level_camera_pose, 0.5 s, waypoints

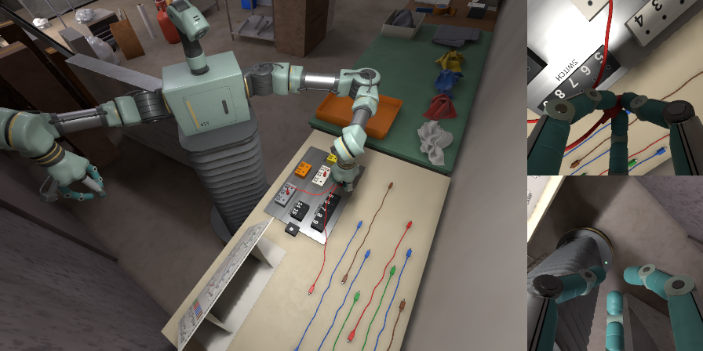R -534 519 361, 0 100 0, -91 0 42, 23, tips 0 -20 147, 17 9 146, -17 9 146. L 224 777 509, 9 99 9, 70 -13 70, 9, tips 0 16 146, 12 0 144, -10 0 143. Base. Camera 947, -8 80 59, 99 10 0
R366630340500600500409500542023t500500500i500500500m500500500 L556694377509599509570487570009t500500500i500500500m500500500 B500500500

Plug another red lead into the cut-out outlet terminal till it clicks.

L527698373474594477570535562000t500500501i483503492m516503491
